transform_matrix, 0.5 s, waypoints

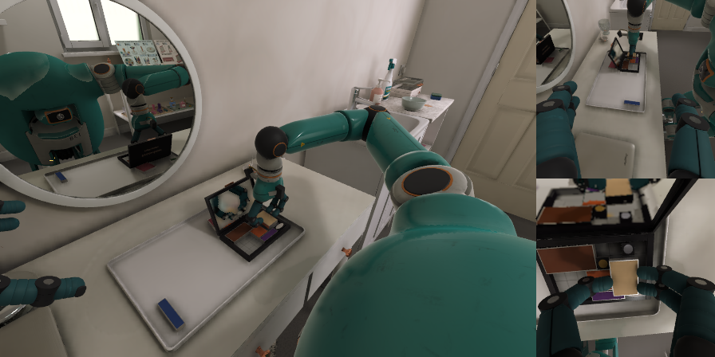R 426 -255 813, 6 -7 -100, -9 -99 6, 29, tips 0 -24 129, 12 21 131, -12 21 131. L 429 169 1055, 7 -84 -54, -100 -3 -8, 126, tips 0 75 145, 12 -74 147, -12 -74 147. Base. Camera 125 177 1266, 49 -70 -52, -80 -59 4
right matrix: 0.994 -0.092 0.064 0.426 -0.088 -0.994 -0.067 -0.255 0.070 0.061 -0.996 0.813; gripper: 0.029; thumb: 0.000 -0.024 0.129; index: 0.012 0.021 0.131; middle: -0.012 0.021 0.131
left matrix: -0.051 -0.996 0.071 0.429 -0.546 -0.031 -0.837 0.169 0.836 -0.081 -0.543 1.055; gripper: 0.126; thumb: 0.000 0.075 0.145; index: 0.012 -0.074 0.147; middle: -0.012 -0.074 0.147
base: 0.000 0.000 0.000

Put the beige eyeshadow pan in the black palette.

right matrix: 0.993 -0.094 0.074 0.428 -0.091 -0.995 -0.033 -0.254 0.077 0.026 -0.997 0.809; gripper: 0.014; thumb: 0.000 -0.019 0.127; index: 0.012 0.017 0.129; middle: -0.012 0.017 0.129
left matrix: -0.051 -0.996 0.071 0.429 -0.546 -0.031 -0.837 0.169 0.836 -0.082 -0.542 1.055
base: -0.001 0.000 0.000
